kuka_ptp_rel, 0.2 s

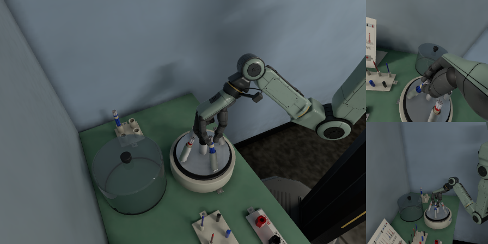R joints 0 -1 127 29 -94 -5, 490 136 1021, -12 31 -94, 93 38 1, 7, tips 19 44 148, 30 67 150, 7 71 150, -14 52 67. Torso joints 752. Base. Camera 448 626 1669, 18 -63 -76, -97 -26 -2

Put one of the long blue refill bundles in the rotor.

PTP_REL {A1 -0.06, A2 0.04, A3 -0.12, A4 -0.04, A5 0.09, A6 0.01}
GRIP(0.0)
SET_thumb({thumb_x -0.6, thumb_y -4.1, thumb_z 2.0})
SET_index({index_x 0.8, index_y 2.8, index_z 0.1})
SET_middle({middle_x 0.2, middle_y 2.2, middle_z 0.8})
